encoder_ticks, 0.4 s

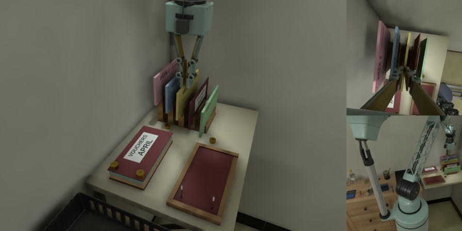R joints 44 45 88 0 47 46, 659 -597 174, 0 0 -100, -100 -1 0, 7. Torso joints 143. Camera 423 61 510, 33 -76 -57, -92 -40 1
2544,2561,3045,2052,2588,2568,7,143

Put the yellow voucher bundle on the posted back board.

2492,2510,3146,2050,2537,2621,0,143
